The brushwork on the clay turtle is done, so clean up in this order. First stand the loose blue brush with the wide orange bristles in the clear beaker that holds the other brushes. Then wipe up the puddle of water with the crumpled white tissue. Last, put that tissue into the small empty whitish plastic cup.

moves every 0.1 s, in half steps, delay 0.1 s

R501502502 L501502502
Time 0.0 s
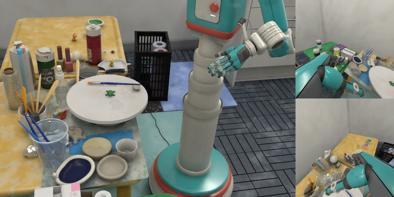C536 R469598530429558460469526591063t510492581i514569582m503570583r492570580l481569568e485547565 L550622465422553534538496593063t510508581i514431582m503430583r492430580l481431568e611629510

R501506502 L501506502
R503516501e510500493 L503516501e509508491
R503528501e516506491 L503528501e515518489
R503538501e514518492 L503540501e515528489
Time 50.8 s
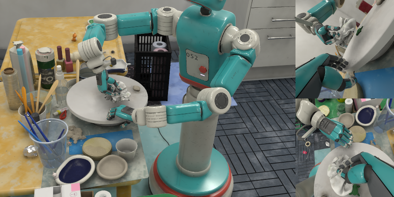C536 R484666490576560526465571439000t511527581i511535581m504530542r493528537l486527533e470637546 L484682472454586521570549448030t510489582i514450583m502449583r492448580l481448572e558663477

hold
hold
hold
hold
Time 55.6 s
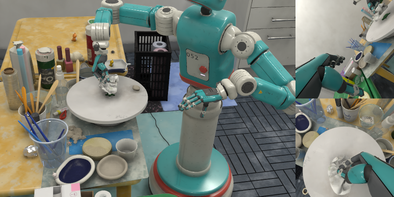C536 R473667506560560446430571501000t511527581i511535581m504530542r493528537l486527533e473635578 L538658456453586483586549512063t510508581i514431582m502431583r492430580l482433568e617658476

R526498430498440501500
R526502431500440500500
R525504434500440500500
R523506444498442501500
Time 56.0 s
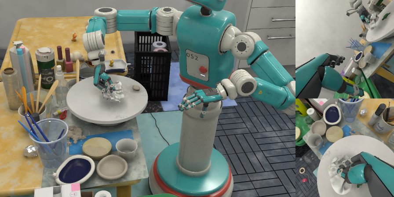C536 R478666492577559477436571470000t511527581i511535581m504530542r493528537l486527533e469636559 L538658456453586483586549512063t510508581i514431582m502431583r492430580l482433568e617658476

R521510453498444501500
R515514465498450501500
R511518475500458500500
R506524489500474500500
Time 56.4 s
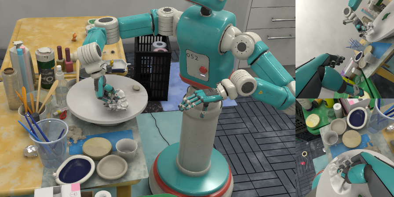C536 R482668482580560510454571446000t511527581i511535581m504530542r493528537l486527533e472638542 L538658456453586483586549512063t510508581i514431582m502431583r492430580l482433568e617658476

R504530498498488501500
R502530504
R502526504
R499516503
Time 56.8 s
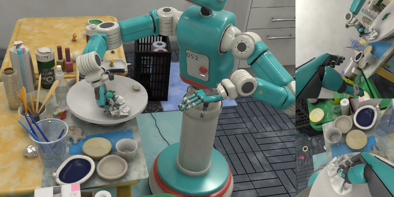C536 R483674480578560520461570441000t511527581i511535581m504530542r493528537l486527533e473641537 L538658456453586483586549512063t510508581i514431582m502431583r492430580l482433568e617658476

R501504502
R501482502
R503464501
R504462494
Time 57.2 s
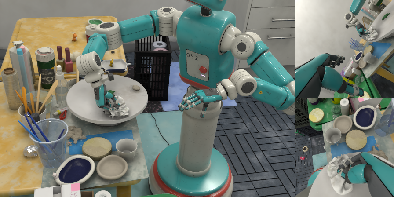C536 R483672480578560520461570441000t511527581i511535581m504530542r493528537l486527533e473641537 L538658456453586483586549512063t510508581i514431582m502431583r492430580l482433568e617658476

R508468488
R507482490
hold
hold
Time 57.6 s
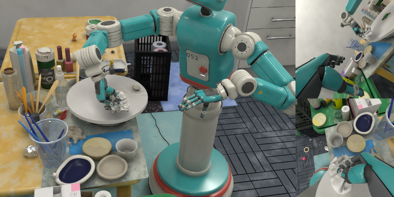C536 R484667478578560520461570441000t511527581i511535581m504530542r493528537l486527533e474638535 L538658456453586483586549512063t510508581i514431582m502431583r492430580l482433568e617658476

hold
hold
hold
L504504505
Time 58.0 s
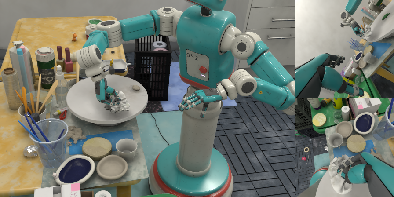C536 R484667478578560520461570441000t511527581i511535581m504530542r493528537l486527533e474638535 L538658456453586483586549512063t510508581i514431582m502431583r492430580l482433568e617658476

hold
hold
hold
R504498494498498510500
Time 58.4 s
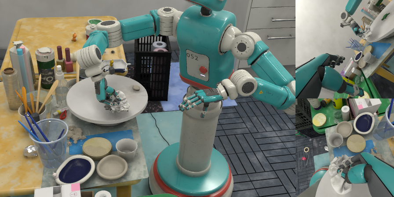C536 R484667478578560520461570441000t511527581i511535581m504530542r493528537l486527533e474638535 L538658456453586483586549512063t510508581i514431582m502431583r492430580l482433568e618658476

R508498483492496521500
R512496473487494530500e509480485
R516496467483494536500
R518496461479494542500
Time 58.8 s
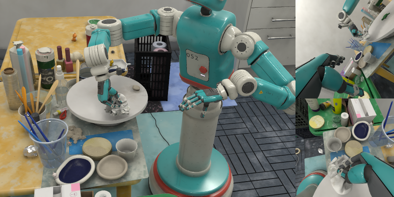C536 R485666474568571519454561436000t511527581i511535581m504530542r493528537l486527533e475636533 L538658456453586483586549512063t510508581i514431582m502431583r492430580l482433568e618658476

R520496461480492544500
R518502461479492542500
R517510464481492541500
R518522466483494540500
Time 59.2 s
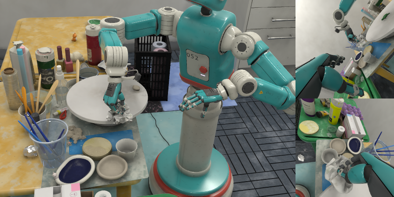C536 R488666464538592508441531425000t511527581i511535581m504530542r493528537l486527533e477633529 L538658456453586483586549512063t510508581i514431582m502431583r492430580l482433568e618658476

R518534466482494539500
R517542469481492537500
R514546472482494534500
R512540477488496527500
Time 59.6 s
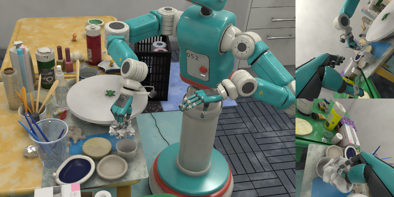C536 R491672456513599498440507420000t510527581i511536581m504530542r493528537l486527533e481634524 L538658456453586483586549512063t510508581i514431582m502431583r492430580l482433568e618658476

R508528483492496521500e518506481
R504516494494498511500
hold
hold
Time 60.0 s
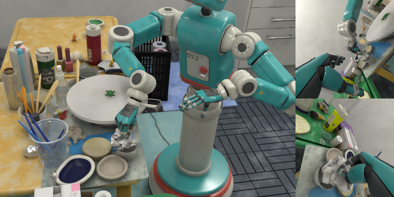C536 R492679452497600492443492419000t510527581i511536581m504530542r493528537l486527533e484637520 L538658456453586483586549512063t510508581i514431582m502431583r492430580l482433568e618658476

hold
hold
hold
R497502503
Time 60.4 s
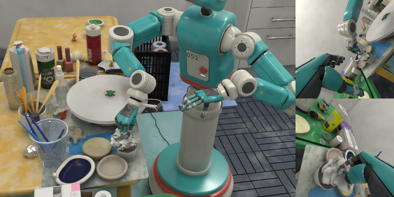C536 R492679452498600491442492419000t510527581i511536581m504530542r493528537l486527533e484637520 L538658456453586483586549512063t510508581i514431582m502431583r492430580l482433568e618658476

hold
hold
R500500504
hold
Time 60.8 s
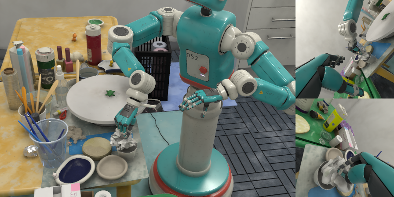C536 R492679452498600492442492419000t510527581i511536581m504530542r493528537l486527533e484637520 L538658456453586483586549512063t510508581i514431582m502431583r492430580l482433568e618658476

hold
hold
hold
hold
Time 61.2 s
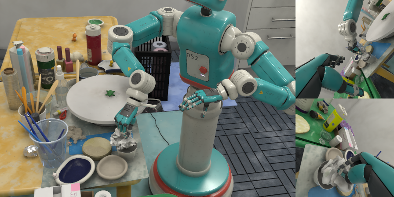C536 R492679452498600491442492419000t510527581i511536581m504530542r493528537l486527533e484637520 L538658456453586483586549512063t510508581i514431582m502431583r492430580l482433568e618658476

hold
hold
hold
hold
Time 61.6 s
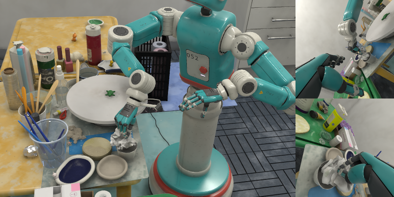C536 R492679452498600491442492419000t510527581i511536581m504530542r493528537l486527533e484637520 L538658456453586483586549512063t510508581i514431582m502431583r492430580l482433568e618658476

R506516504
R510532507
R507538506
R504536505
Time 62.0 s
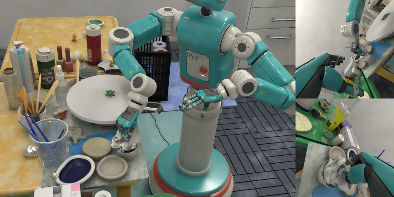C536 R493683453498600492442492419000t510527581i511536581m504530542r493528537l486527533e484638520 L538658456453586483586549512063t510508581i514431582m502431583r492430580l482433568e618658476

R502534504
R501534502
R501534502
R499528503
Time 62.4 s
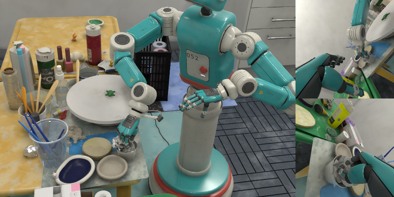C536 R493690453498600492442492419000t510527581i511536581m504530542r493528537l486527533e485643519 L538658456453586483586549512063t510508581i514431582m502431583r492430580l482433568e618658476

R500516504
hold
hold
Rt502517492
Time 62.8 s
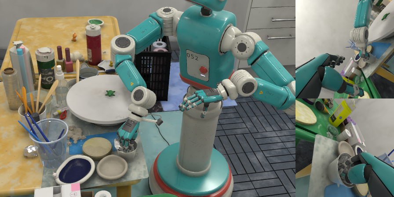C536 R493693453498600492442492419000t510527581i511536581m504530542r493528537l486527533e486645519 L538658456453586483586549512063t510508581i514431582m502431583r492430580l482433568e618658476

Rt501510495i502490495m500500501r500500501l500500501
R499498503t500498500i500501500m500499505r501498502l501499503
R501494502t500489501i499510501m500499504r500499505l501498504
R501486502t500487501i499512501m500500505r500499505l500499504
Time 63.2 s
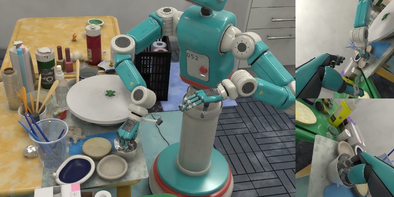C536 R493693453498600492442492419000t510526581i511536581m504529545r493527539l486527535e486645519 L538658456453586483586549512063t510508581i514431582m502431583r492430580l482433568e618658476

R499476503l500500503
R500468504t500496501i500503501m500500502
R500466504m500500501r500500501e496472500
R499466503m500500501l500500501
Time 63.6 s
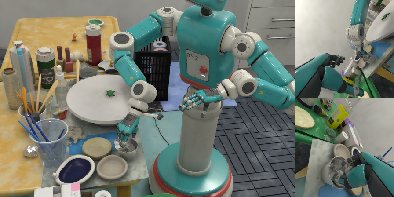C536 R493687453498600491442492419013t510515582i510547583m504529548r493526543l486526539e485642520 L538658456453586483586549512063t510508581i514431582m502431583r492430580l482433568e618658476

R501472502
R502484504
hold
hold
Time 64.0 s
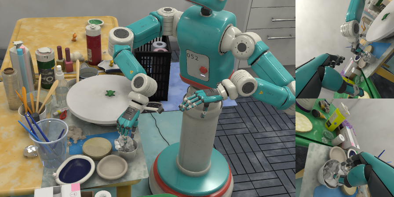C536 R493682453498600491442492419012t510515583i510546583m504529549r493526544l486526540e484638520 L538658456453586483586549512063t510508581i514431582m502431583r492430580l482433568e618658476

hold
R499486507495500502500t500489500i500510500
R498470514489500505500t500478499i500522499
R496452521483500505500t500479498i500521498
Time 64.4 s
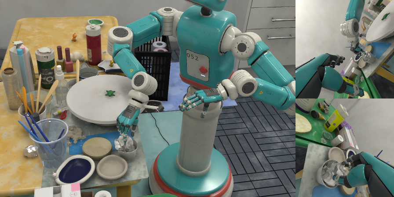C536 R493680453496599489443489419021t510510583i510552584m504529549r493526544l486526540e484638520 L538658456453586483586549512063t510508581i514431582m502431583r492430580l482433568e618658476

R496438526478500505500t500487498
R495436528476500506500
R496440526479500507500
R497454519485500505500
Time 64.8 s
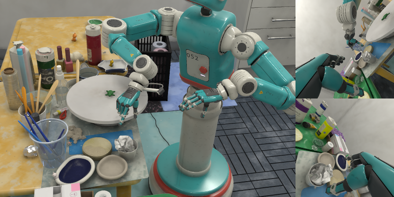C536 R492667458492596474443474422045t510493581i510567583m504529549r493526544l486526540e478633527 L538658456453586483586550512063t510508581i514431582m502431583r492430580l482433568e618658476

R498470514490500502500e493480514
R500486509495500502500
hold
hold
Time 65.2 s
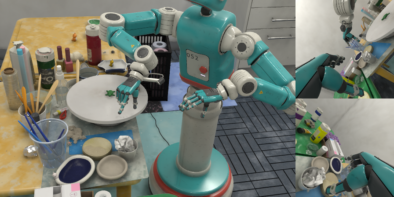C536 R492660460490594467444467424046t510492581i510567583m504529549r493526544l486526540e476630531 L538658456453586483586549512063t510508581i514431582m502431583r492430580l482433568e618658476

hold
R499502503
hold
hold
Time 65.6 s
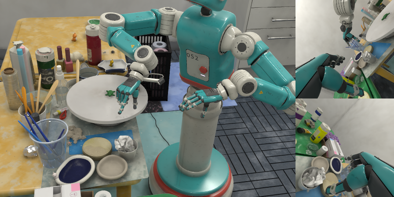C536 R492661460490594467444467424046t510492581i510567583m504529549r493526544l486526540e476630531 L538658456453586483586549512063t510508581i514431582m502431583r492430580l482433568e618658476

hold
hold
hold
hold
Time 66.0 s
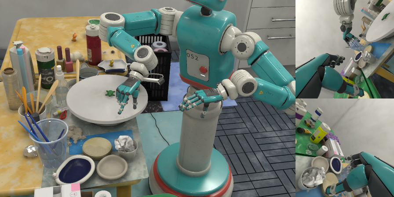C536 R492661460490594467444467424046t510492581i510567583m504529549r493526544l486526540e476630531 L538658456453586483586549512063t510508581i514431582m502431583r492430580l482433568e618658476

hold
hold
hold
hold
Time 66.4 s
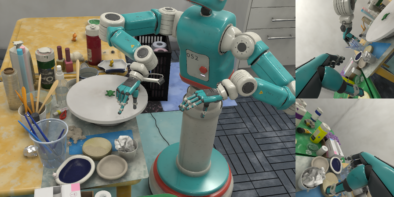C536 R492661460490594467444467424046t510492581i510567583m504529549r493526544l486526540e476630531 L538658456453586483586549512063t510508581i514431582m502431583r492430580l482433568e618658476

hold
hold
hold
hold
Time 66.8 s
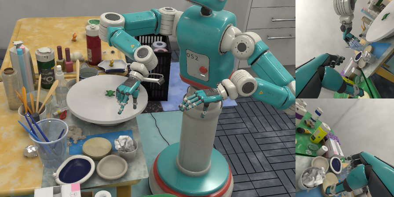C536 R492661460490594467444467424046t510492581i510567583m504529549r493526544l486526540e476630531 L538658456453586483586549512063t510508581i514431582m502431583r492430580l482433568e618658476

hold
hold
hold
hold
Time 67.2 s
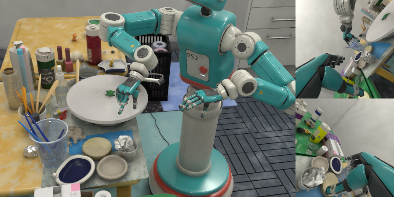C536 R492661460490594467444467424046t510492581i510567583m504529549r493526544l486526540e476630531 L538658456453586483586549512063t510508581i514431582m502431583r492430580l482433568e618658476

hold
hold
hold
hold
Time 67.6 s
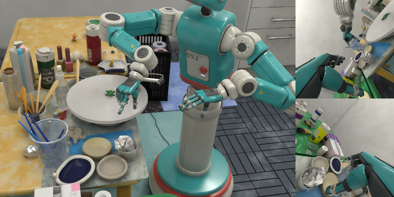C536 R492661460490594467444467424046t510492581i510567583m504529549r493526544l486526540e476630531 L538658456453586483586549512063t510508581i514431582m502431583r492430580l482433568e618658476

hold
hold
hold
hold
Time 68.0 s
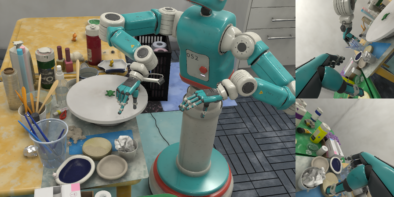C536 R492661460490594467444467424046t510492581i510567583m504529549r493526544l486526540e476630531 L538658456453586483586549512063t510508581i514431582m502431583r492430580l482433568e618658476

done
